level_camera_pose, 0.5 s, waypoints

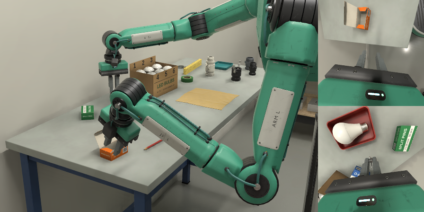R -183 547 1634, 0 100 0, -94 0 -35, 12. L -130 522 1065, -26 87 42, 70 47 -54, 30. Base. Camera 631, 0 35 94, 100 0 0
R454637659500600500406500465012 L467630516474587542570547446030 B500500500

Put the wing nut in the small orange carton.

R458620614501600500400501508000 L467631516
